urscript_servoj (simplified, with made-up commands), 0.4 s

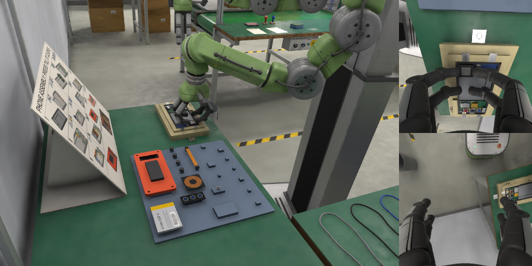R joints 6 -23 94 46 106 163 10, 472 -241 213, 0 0 -100, 0 100 0, 126, tips 18 -74 147, 18 74 147, -18 74 147, -18 -74 147. L joints -15 -4 24 88 139 130 -17, 461 73 22, 4 -11 -99, 97 24 1, 20, tips 18 18 131, 18 -18 131, -18 -13 129, -18 13 129. Torso joints 748. Camera 558 938 537, -12 -83 -54, -99 12 5
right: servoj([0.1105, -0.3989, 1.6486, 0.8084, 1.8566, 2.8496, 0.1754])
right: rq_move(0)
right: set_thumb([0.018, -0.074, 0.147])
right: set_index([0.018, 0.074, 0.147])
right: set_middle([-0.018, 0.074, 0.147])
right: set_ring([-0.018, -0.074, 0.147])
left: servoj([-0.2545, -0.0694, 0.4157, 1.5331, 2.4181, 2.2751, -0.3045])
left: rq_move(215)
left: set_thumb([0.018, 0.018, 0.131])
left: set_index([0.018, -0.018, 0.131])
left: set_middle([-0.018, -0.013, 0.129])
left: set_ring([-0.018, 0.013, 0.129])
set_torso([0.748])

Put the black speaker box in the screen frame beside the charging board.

right: servoj([0.1105, -0.3978, 1.6482, 0.8073, 1.8566, 2.8497, 0.1754])
left: servoj([-0.2538, -0.0683, 0.4142, 1.5320, 2.4207, 2.2719, -0.3033])
left: rq_move(204)
left: set_thumb([0.018, 0.022, 0.131])
left: set_index([0.018, -0.021, 0.131])
left: set_middle([-0.018, -0.016, 0.129])
left: set_ring([-0.018, 0.016, 0.129])
